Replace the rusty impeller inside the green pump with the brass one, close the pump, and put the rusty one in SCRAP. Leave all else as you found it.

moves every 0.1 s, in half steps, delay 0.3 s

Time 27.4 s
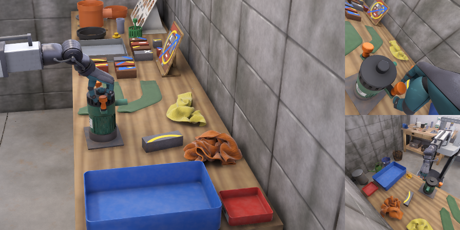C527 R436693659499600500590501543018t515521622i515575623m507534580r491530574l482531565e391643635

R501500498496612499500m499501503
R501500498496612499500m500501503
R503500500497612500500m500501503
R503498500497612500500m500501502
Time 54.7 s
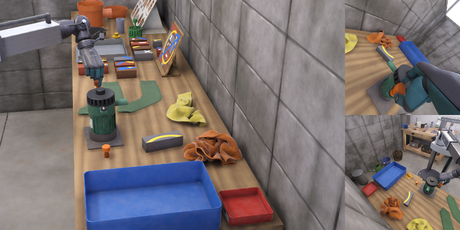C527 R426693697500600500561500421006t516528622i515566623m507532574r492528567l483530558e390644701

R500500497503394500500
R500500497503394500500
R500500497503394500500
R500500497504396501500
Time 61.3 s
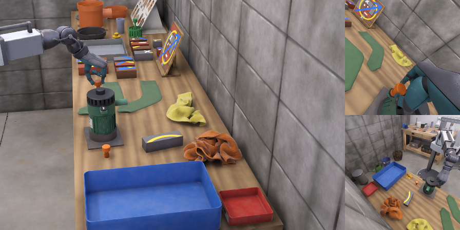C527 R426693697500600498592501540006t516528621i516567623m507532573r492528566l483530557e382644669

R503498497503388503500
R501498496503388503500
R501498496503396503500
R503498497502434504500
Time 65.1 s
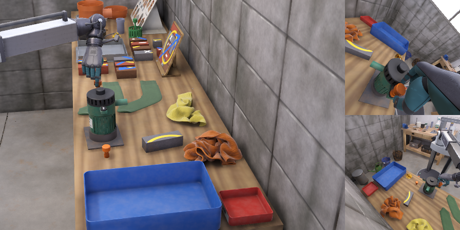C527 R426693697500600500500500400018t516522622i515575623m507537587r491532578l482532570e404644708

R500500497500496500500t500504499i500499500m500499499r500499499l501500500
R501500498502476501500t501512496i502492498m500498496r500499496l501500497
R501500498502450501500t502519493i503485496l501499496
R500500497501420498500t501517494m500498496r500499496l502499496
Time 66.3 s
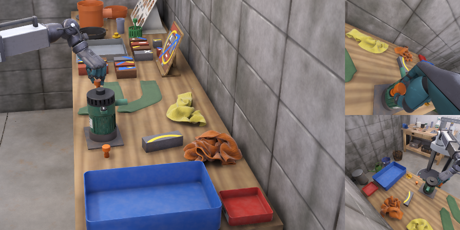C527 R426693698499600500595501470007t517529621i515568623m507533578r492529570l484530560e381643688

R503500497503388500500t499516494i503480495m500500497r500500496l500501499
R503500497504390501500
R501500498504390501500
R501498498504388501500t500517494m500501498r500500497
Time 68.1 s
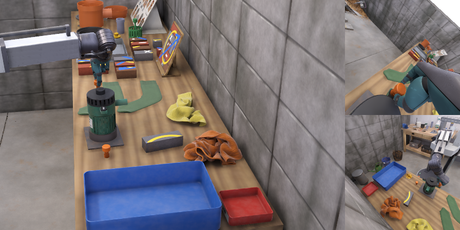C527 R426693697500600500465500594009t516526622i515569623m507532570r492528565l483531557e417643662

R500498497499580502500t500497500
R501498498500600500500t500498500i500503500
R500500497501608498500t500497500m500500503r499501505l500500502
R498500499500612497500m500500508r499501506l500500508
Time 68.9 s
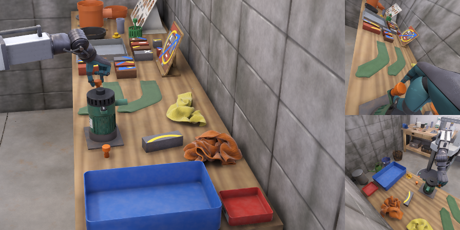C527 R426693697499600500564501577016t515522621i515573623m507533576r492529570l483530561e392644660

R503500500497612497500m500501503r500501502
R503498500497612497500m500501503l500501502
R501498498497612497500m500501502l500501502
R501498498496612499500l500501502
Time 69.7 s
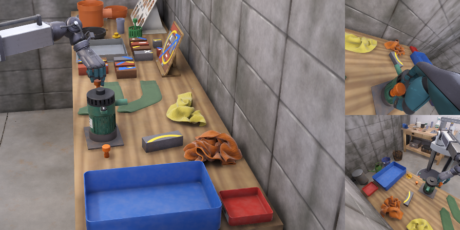C527 R426692697501600501572500431019t515521622i515574623m506536586r492531578l482532570e383643693

R501498498497566503500
R501498498497524503500
hold
R501500498
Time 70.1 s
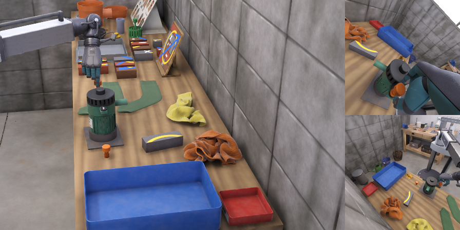C527 R426692697501600501504501400019t515521622i515574623m506536587r492531578l482532570e400643707

hold
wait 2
R501500498
hold
hold
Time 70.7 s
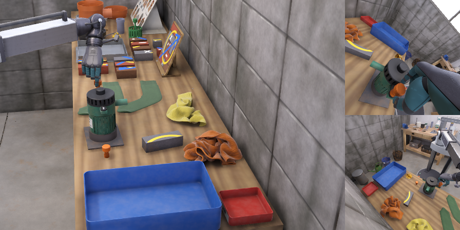C527 R426693697500600500500500400019t515521622i515574623m506536587r492531578l482532570e404644708

Rt500504500i500497500
Rt500506500i500494500
Ri500491500
Rt500505500i500495500
Rt500501500i500499500
R501500498500496500500t500508498i501493499m500499499r500500499l500500499
R503500497500476500500t501515495i502485497m500498496r500499496l501499497
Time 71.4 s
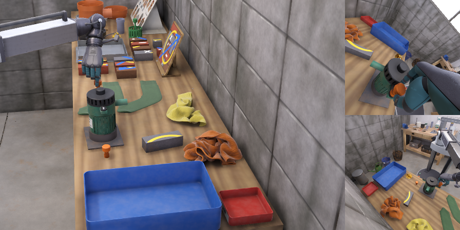C527 R426693697500600500500500400012t515525622i515569623m506536587r492531578l482532570e404644708

R503500497503450500500t502520493i503480495l501499496
R501500498503420500500m500498496r500499496l502499496
R501500498501400498500t501520493i503480495m500498496r500499496l502500496
R501500498501392498500m501498496r500499496l501500496
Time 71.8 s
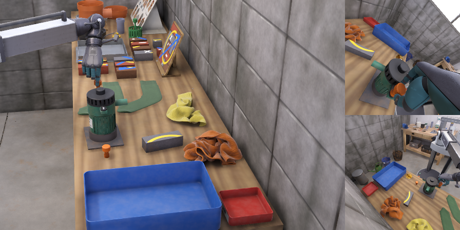C527 R426693697500600500507500400009t515527622i515567623m506535585r492531577l482532569e402644708

R501500498501390498500m501499496r500499496l501499496
R503500497503390500500t502519493i503479495m500499496r500499496l500499496
R503500497503390500500m500499496r500499496l500500496
R501500498503388500500m500499496r500499496
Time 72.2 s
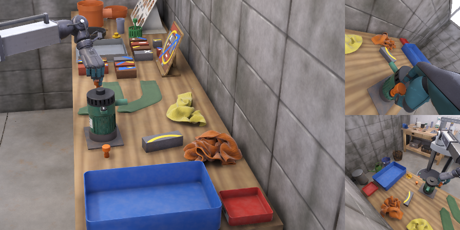C527 R426693697500600500569500427007t515528622i515567623m506533580r492530572l484531563e386644698

R500500497503388500500m500499496r500499496
R500500497504388501500
R501500498504390501500m500500497r500500497l501500499
R501500498504390501500
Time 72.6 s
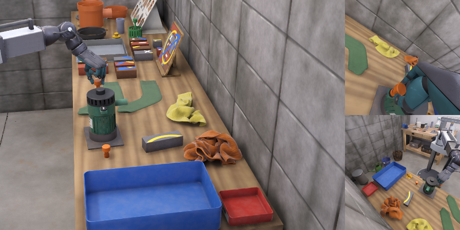C527 R426693697499600499600501500007t516528622i515567623m507532576r492529568l483531558e379643678

R501500498503390503500
R501498498503388503500m500501498r499501498
R501498498503388503500
R500498497503388503500
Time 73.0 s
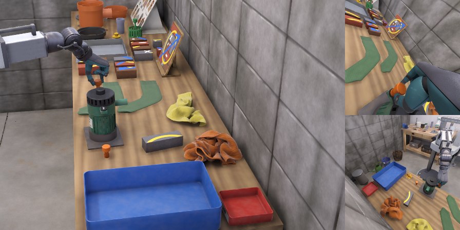C527 R426693697500600499568500573007t516528622i515567623m507532572r492528565l484531557e388644662

R500498497502396504500
R501498498502432504500
hold
hold
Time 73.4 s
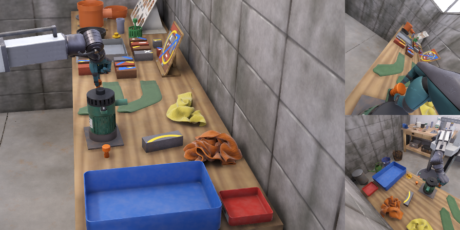C527 R426693697502600500493501600007t516528622i515567623m507533570r492529565l483531556e409643659

R500498497499500502500
hold
Rt500515496i502484497l500500501
Rt500505499i501495499r500500499l500500501
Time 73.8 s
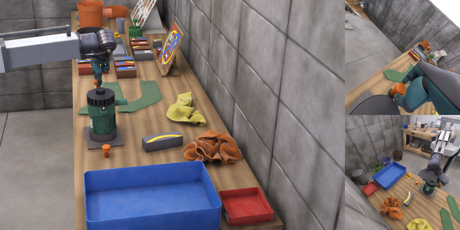C527 R426693698500600500464500593007t516527622i515567623m507533570r492529565l483531556e417644662

Rt501500500i500501500r501500500l501500500
Rt501500500r501500500l501500500
R503500497500504500500t501499500r499500500
R501500498500526500500i500501500r499500500
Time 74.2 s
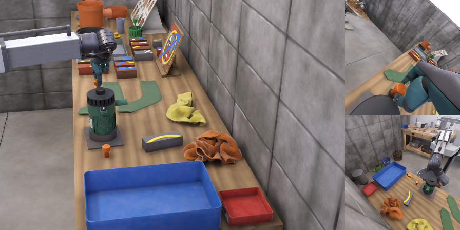C527 R426693698500600500464500593008t515527622i515567623m507533570r492529564l483531556e417644662

R500500497500552500500t500497499i500502500
R500498497500578500500t500494499i500507500m500500504r500500503l500499503
R500498497498598499500t500495500i500505500m500501506r500501507l499500508
R500500497498608499500t500498500i500503500m499502511r500501505l499500507
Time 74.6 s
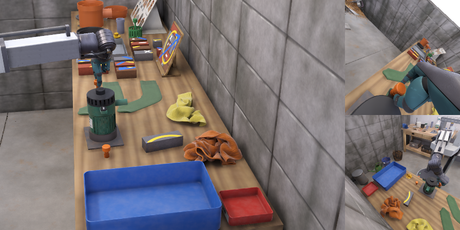C527 R426693697500600500472500596010t516525622i515569623m507533570r492529565l483531556e415644661

R500500500500612500500m500501506r500501503l499502510
R501500498498612499500t499501500m500501503r499501503
R501500498500612497500m500501503
R500498500498612496500i500499500m499502504r499501503
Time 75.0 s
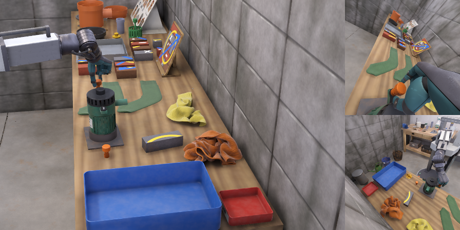C527 R426693697499600499537501593019t516520622i515575623m507534577r492529571l482530562e398643659

R500498500497612497500r500501503l501501502
R501498498498612499500m500501503
R501500498498612499500r500500502
R503500500496612499500m500501502l501500501
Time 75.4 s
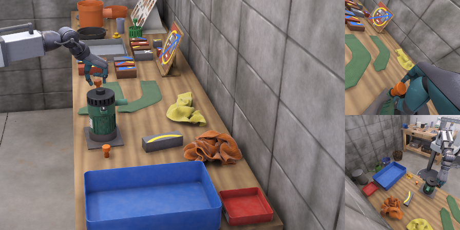C527 R426693697499600500593501536019t515521622i515575623m507535582r491531575l481532569e382643669

R503500500496610499500m500501502
R503498500497610500500
R501498498497612500500
R501500498496614502500m500500501
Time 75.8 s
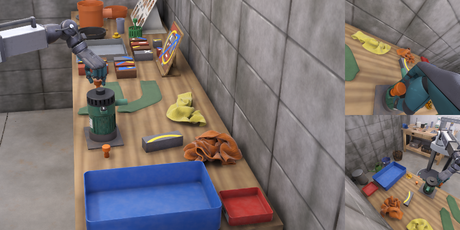C527 R426693697500600501590501456019t515521622i515574623m506536585r491531578l482532570e381643689

R501500498497604503500
R503498500497564503500
R501498498497526503500
hold
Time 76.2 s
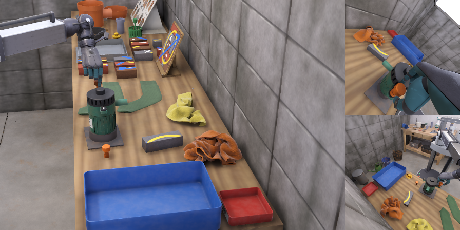C527 R426693697501600501528501404019t515521622i515574623m506537586r491531578l482532571e396643705

hold
Rt500501500i500499500
Rt500504500i500495500
Rt500508501i500492500
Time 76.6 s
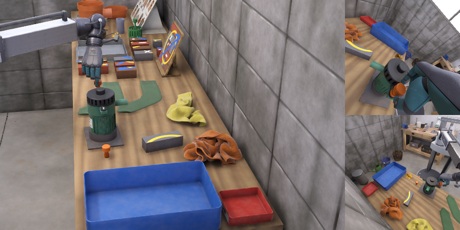C527 R426692697500600500499500400019t515521622i515574623m506537587r491531578l482532570e404643708

Rt500509500i500495500
Rt500504500i500495499
R501500498500496500500t500504498i500495499
R503500497502474501500t501511496i502487498m500498496r500499497l501500497
R503500497503448500500t502518494i503481496r500499496l502499496
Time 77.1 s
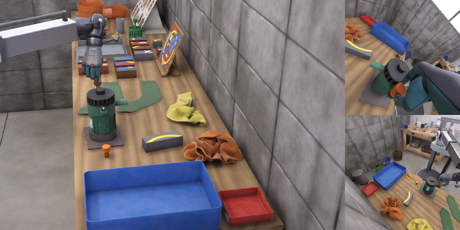C527 R426692697500600500500500400011t515526623i515568623m506537587r491531578l482532570e404643708

R501498498501422498500t502519494i503479495m500498496r500499496
R501500498501400498500t502520493i503479494m500498496r500499496l502500496
R501500498500390500500m500498496r500499496l502499496
R501500498503390500500t502520493i503479495m500499496r500499496l501499496
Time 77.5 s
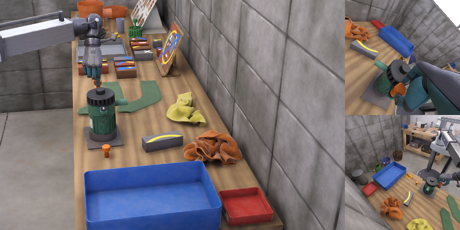C527 R426693697500600500519500402009t515527622i515567623m506535584r492530576l482532568e399643706

R501500498503390500500m500499496r500499496l501499496
R500500497503390500500m500499496r500499496
R500500497503388500500m500499496r500499496l501500497
R500500497503388500500m500499496r500499496
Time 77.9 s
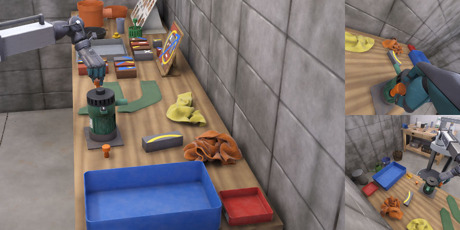C527 R426693697499600500582501443007t515528622i515567623m507533580r492529572l484530563e384643693

R500500497503390500500m500499496r500500496
R500500497504390501500t501520493m500500496l500501499
R500500497504388501500
R500500497503388503500
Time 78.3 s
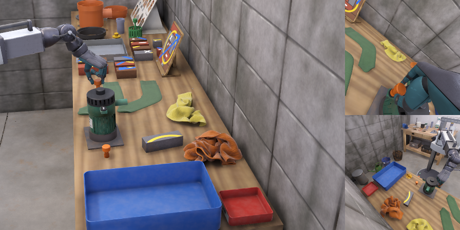C527 R426692697499600499598501521007t516527622i515566623m507532575r492528568l484530559e380643673

R500498497503388503500m500500498r500500497
R500498497503388503500
R500498497503388503500
R501498496502396504500
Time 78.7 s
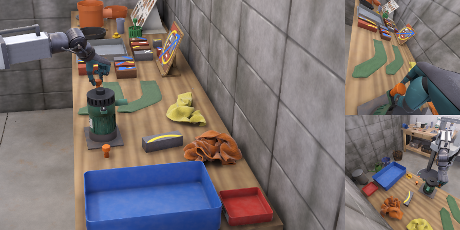C527 R426693698501600498552501586007t515527622i515566623m507532571r492528566l483531557e393643660

R501498496502434504500
hold
R501498496500496503500
hold
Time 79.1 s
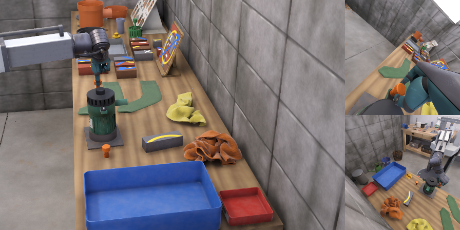C527 R426693698502600499474501597007t515527622i515566623m507532570r492528565l483531557e414643661

Rt501515496i502485497l501500500
Rt500505499i501495499r500500499l501500500
Rt500499500i500501500r500500501l500500501
Rr500500501l500500501
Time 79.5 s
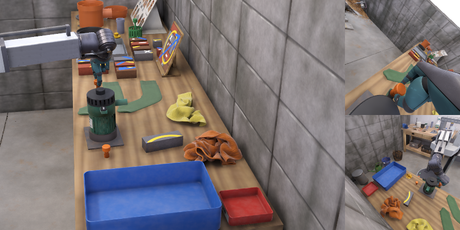C527 R426693698501600500464500593008t515526622i515566623m507532570r492528565l483531557e417643662

R501498496499504502500t500499500r499500500
R503500497499524502500t500499500i499500500r500500499
R501500498500552500500t500497500i500502500
R500500497500580500500t500494500i500507500m500500504r500500503l500500502
R500498497500600500500t500496500i500507500m500501507r499501505l500500505
R500498497500610500500i500504500m500503512r499501505l500499507
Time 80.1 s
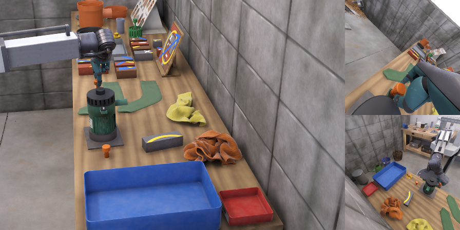C527 R426692697500600499471501596010t515525622i515569623m507532570r492528566l483531557e416643661

R498500499498610499500r500501503l499501508
R500500500498610499500i500499500r500501503
R500500500500610497500m500501503r500501503l500501504
R501500498500612497500i500499500m499501503r500501503
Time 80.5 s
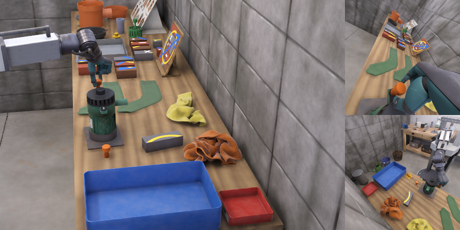C527 R426692697499600499538501592018t515521622i515575623m507533577r492529570l483530562e398643659

R501498498498612499500r500501503l500501502
R503498500497612497500m500501503r499501503l500501502
R503500500497612497500l500501502
R503500500497614500500l500501502
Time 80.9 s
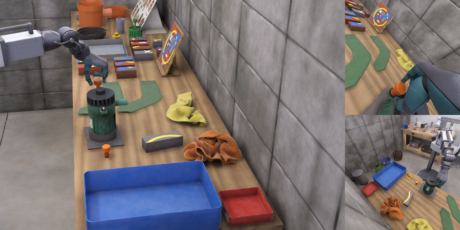C527 R426693697499600501593501536019t515521622i515575623m507535583r492530575l482531567e382643669

R501498498497614500500
R501498498497612500500
R500500500496612502500l501500501
R502500501496612502500
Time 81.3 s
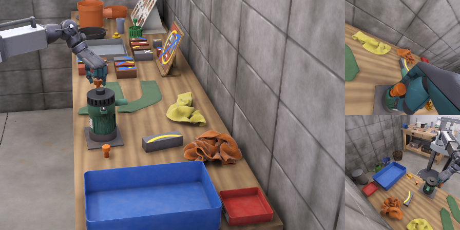C527 R426692697500600502590501456020t515521622i515574623m507536586r491531578l482532569e381643688

R503500500496604502500
R501498498497566503500
hold
R500498497499504502500
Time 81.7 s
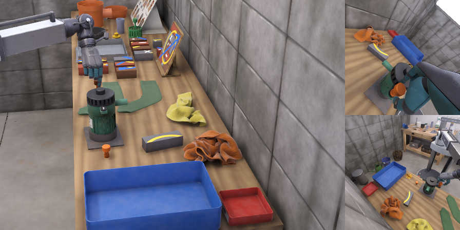C527 R426692697501600501529501404020t515521622i515574623m507536586r491531578l482532570e396643705

R501500498
Rt500502500i500496500
R501500498502500501500t500506500i500493500
R501500498t500509500i500493500
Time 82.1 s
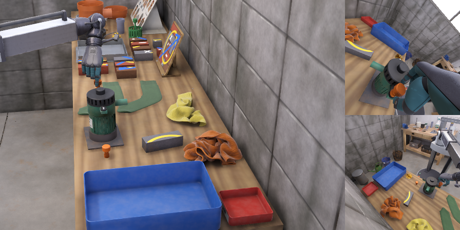C527 R426692697501600500500500400020t515521622i515574623m507536586r491531578l482532570e404643708

Rt500505500i500493499
Rt500500499i500498500
Rt501507498i501491499m500499499r500500498l501500499
R501500498500496500500t502515495i503484497m500498496r501499496l501499497
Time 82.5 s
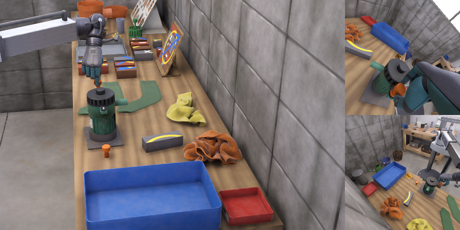C527 R426692697500600500500500400012t515525622i515568623m507536586r491531578l482532570e404643708

R501500498500476500500t502520494i503479495l502499496
R501498498500452500500t502519494m500498496r500499496l502499496
R501498498500424500500t502519494i503478495m500498496r500499496l502500496
R501500498503402500500m500499496r500499496l501499496
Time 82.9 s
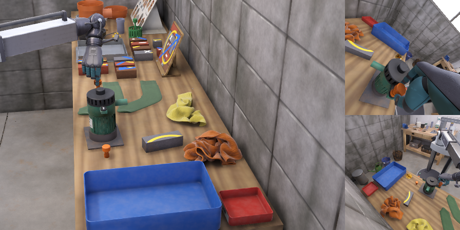C527 R426692697500600500503500400009t515527622i515567623m507535584r492531576l482531568e404643708

R500500497503394500500m500499496r500499496l501499496
R500500497501392498500m500499496r500499496l500499496
R501500498501392498500m500499496r500499496
R501500498503392500500i503480495m500499496r500499496
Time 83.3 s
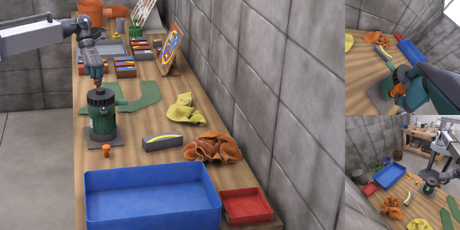C527 R426692697499600500559501419007t515527622i515566623m507533579r492530572l484530563e391643702

R498500499503392500500m500499496r500499496l501501498
R498500499503392500500
R500500497503392500500t500520493m500500497r500500497l500501499
R501500496504392501500
